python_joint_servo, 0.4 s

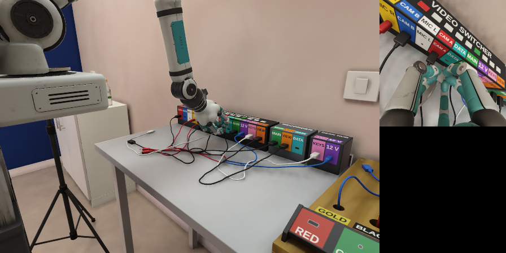R joints 2 47 122 -2 -36 109, 643 -18 73, 73 -1 -69, -23 -95 -23, 18, tips 0 -17 143, 13 -5 142, 8 11 142, -7 18 144, -17 -10 144. Torso joints 807. Base. Camera -31 -608 350, 62 72 -29, 75 -66 -3
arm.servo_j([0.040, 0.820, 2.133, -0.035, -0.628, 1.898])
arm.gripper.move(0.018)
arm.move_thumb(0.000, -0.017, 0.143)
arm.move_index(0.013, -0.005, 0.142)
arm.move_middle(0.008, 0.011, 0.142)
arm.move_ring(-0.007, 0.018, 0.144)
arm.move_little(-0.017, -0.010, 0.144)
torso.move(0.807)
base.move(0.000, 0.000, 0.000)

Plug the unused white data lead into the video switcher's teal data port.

arm.servo_j([0.040, 0.862, 2.087, -0.032, -0.626, 1.897])
arm.gripper.move(0.001)
arm.move_thumb(0.000, -0.015, 0.143)
arm.move_index(0.013, -0.004, 0.141)
arm.move_ring(-0.008, 0.010, 0.142)
arm.move_little(-0.012, -0.004, 0.142)
